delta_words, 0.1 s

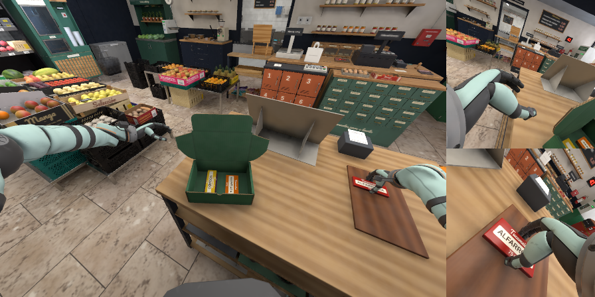R 625 535 360, 0 100 0, 47 0 89, 51, tips 13 8 105, 18 71 106, 3 71 105. L -240 383 511, 91 42 -4, -4 0 -100, 48, tips 13 -9 105, 18 -70 105, 4 -69 105. Base. Camera 1418, 0 67 74, 100 0 0

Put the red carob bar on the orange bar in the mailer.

R up 3 close 16t501526496i499484497m500491498 L right 0 open 1t500500500i500500500m500500500 B500500500
